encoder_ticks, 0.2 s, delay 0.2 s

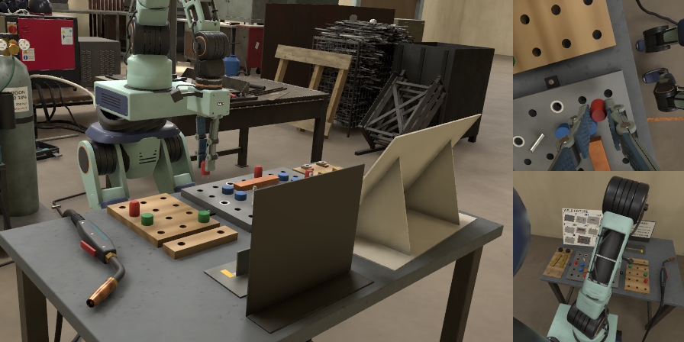R joints 22 26 15 129 -15 27 -85, 397 -61 104, 1 -1 -100, -100 1 -1, 22. Torso joints 377. Base. Camera 1393 -827 488, -69 65 -31, 67 74 7
2303,2343,2217,3511,1875,2351,1081,22,377,0,0,2048

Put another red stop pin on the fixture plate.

2138,2344,2211,3549,1866,2314,1252,0,377,0,0,2048
